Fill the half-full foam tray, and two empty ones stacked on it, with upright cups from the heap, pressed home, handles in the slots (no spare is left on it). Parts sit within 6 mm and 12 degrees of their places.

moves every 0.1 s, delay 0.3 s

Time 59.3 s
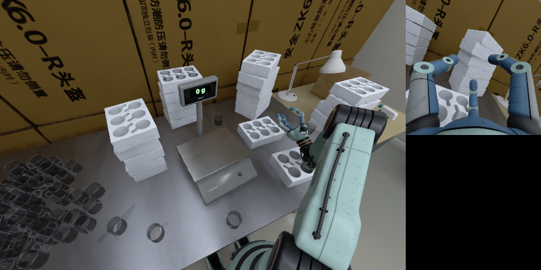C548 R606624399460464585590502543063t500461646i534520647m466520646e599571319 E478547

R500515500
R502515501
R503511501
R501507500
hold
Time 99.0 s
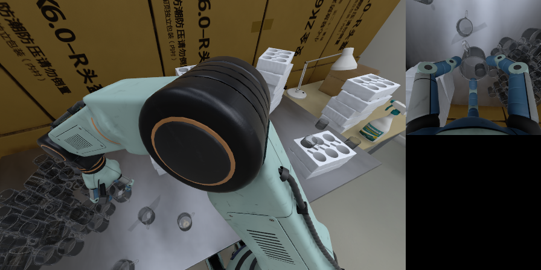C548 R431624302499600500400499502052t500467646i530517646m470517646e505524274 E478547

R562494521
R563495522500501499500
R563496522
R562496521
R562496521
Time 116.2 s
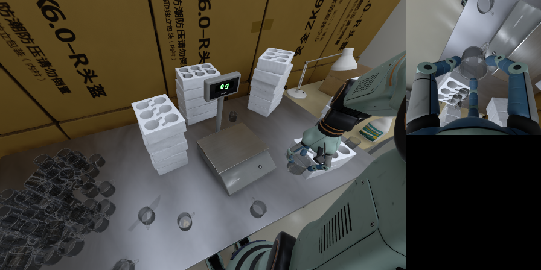C548 R591612320499600501460499592053t500466646i530517646m470517646e544509258 E478547

R558501529500534499500
R555501534500531498500
R549501535500526498500
R544501535500524499500
R538501531500520499500
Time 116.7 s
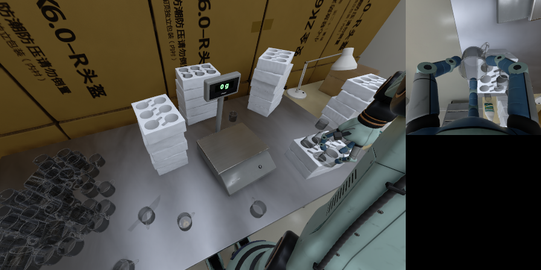C548 R623611330499600500528500596052t500466646i530517646m470517646e562514276 E478547

R531501526501516499500
R524501521501513499500
R518501516501510499500
R509501509
R503500503
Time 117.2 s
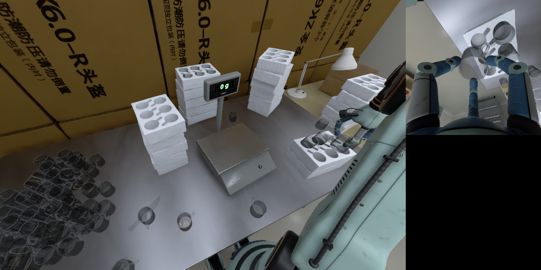C548 R644611346500600499562501578052t500466646i530517646m470518646e580525290 E478547

hold
hold
hold
B500496500
B500489500
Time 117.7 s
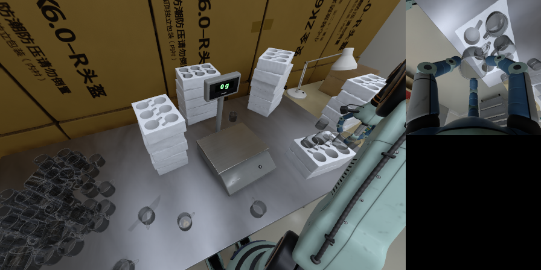C548 R647611350500600500567500574052t500466646i530517646m470518646e585529294 E478547

B500481500
B500475501
B500471501
B500469501
B500468501
R500500500 B500469501
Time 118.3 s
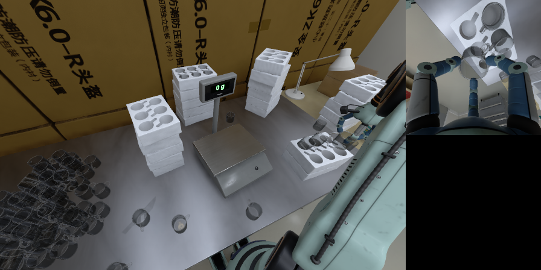C548 R647611350500600500567499574052t500466646i530517646m470518646e584529293 E478547

B500472500
B500476500
B500482500
B500490500
hold
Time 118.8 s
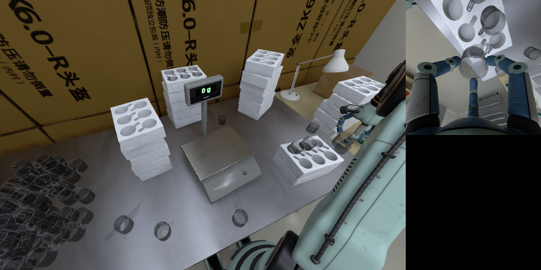C548 R647611350500600500567500574052t500466646i530517646m470518646e584529293 E478547

hold
Ri488495497
hold
hold
R500509500500499500500
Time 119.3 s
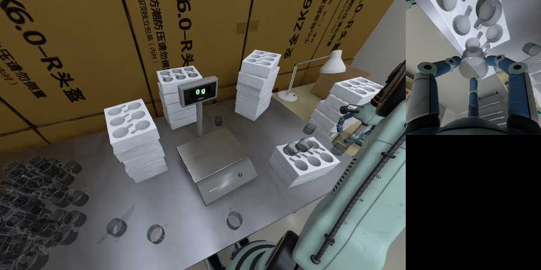C548 R647611350500600500567500574052t500466646i530517646m470518646e585529294 E478547

R500519500500498500500
R500527500500497500500
R500531500500496500500
R500531500500497500500
R500529500500498500500
